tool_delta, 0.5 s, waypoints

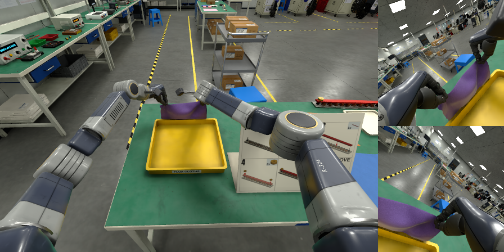R 70 469 670, 5 95 31, 13 -31 94, 0, tips 15 41 125, 23 44 124, 7 52 127, -10 43 56, -22 42 51. L -117 461 656, 28 93 23, -28 31 -91, 0, tips 14 -42 125, 22 -45 124, 6 -51 127, -10 -43 56, -22 -42 51. Base. Head 0 43. Camera 613, 0 68 73, 100 0 0

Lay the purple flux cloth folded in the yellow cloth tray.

R477326551500500500500t505540477i494486492m496477485r500500500l501499501 L536671567500500500500t507461478i495514492m497523485r500500500l500500500 B500500500 E501500
